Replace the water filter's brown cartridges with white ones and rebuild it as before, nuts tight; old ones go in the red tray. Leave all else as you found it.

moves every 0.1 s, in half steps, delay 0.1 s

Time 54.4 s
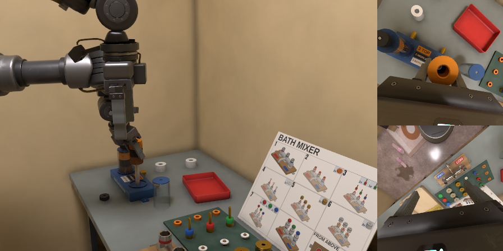C516 R471556428500600500497500600110e419467386 L455620575534589530566500425044e450533501

L542422495e491442477
L567456492e494474472
L588490490e498502471
L601518489
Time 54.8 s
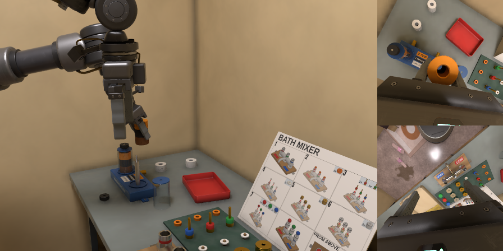C516 R471556428500600500497500600110e419467386 L463604574534589530566500425044e448521497

L603536489
L603544489
L603546489
L601546489
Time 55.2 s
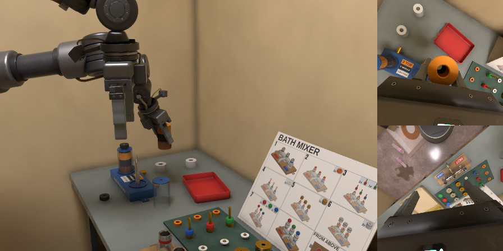C516 R471556428500600500497500600110e419467385 L483610572533589530566500425044e449527495

L599548489
L594556490
L586568490
L567580494
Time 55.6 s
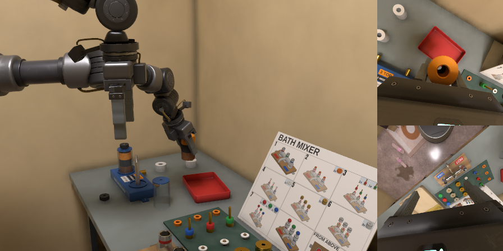C516 R471556428500600500497500600110e419467385 L503620570533589530566500425044e450536499

L546586496
L525578497
L511560498
L502536500
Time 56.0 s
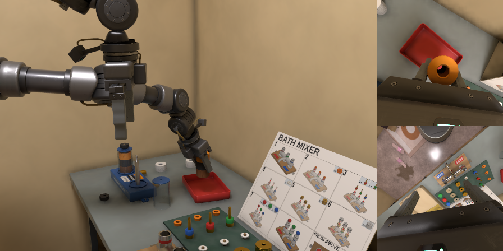C516 R471556428500600500497500600110e419467385 L514636569534589530566500425044e449549508

hold
hold
hold
hold
